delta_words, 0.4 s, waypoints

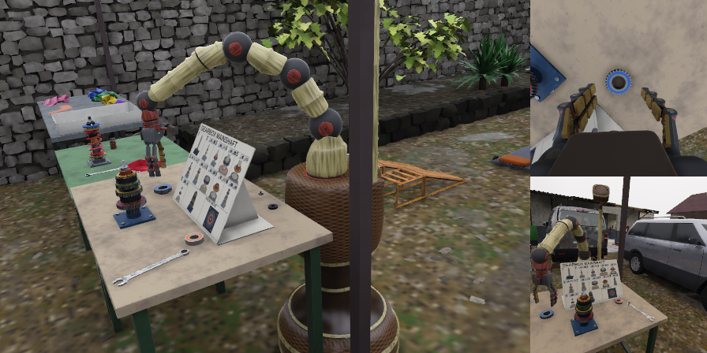R -477 564 1695, 1 100 -1, 11 0 99, 92. Base. Camera 670, -3 35 94, 100 7 0

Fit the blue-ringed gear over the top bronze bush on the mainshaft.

R right 2 down 68 near 1 ccw 1 B500500500
